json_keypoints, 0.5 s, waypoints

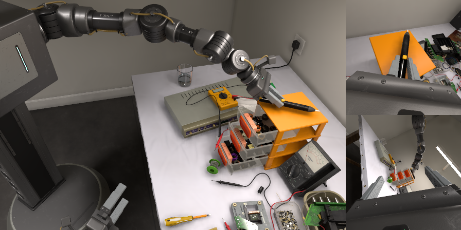R 614 -47 930, -6 99 11, 18 -10 98, 110. L 872 499 1000, 80 17 -57, 21 -98 0, 21. Camera 960 -313 1649, -39 60 -70, 84 54 -1
{"right": {"points": [621.0, -166.3, 916.7, 602.5, -40.7, 866.6, 625.4, -53.8, 993.9]}, "left": {"points": [776.1, 478.4, 1069.3, 876.6, 478.9, 1000.5, 868.1, 518.7, 1000.5]}}

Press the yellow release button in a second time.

{"right": {"points": [620.6, -166.3, 916.8, 602.7, -40.7, 866.8, 625.2, -53.9, 994.1]}, "left": {"points": [776.0, 478.7, 1057.2, 874.3, 489.3, 988.5, 870.1, 509.0, 988.5]}}
